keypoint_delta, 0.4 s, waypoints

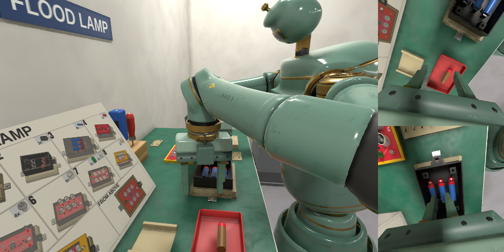R 68 276 618, 0 100 0, 99 0 -12, 20. L 22 257 412, -2 100 3, 100 2 5, 64. Base. Camera 1137, -1 27 96, 100 3 0

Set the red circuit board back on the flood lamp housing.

R467493562493501481509501520 L438468591480501541499499472 B500500500
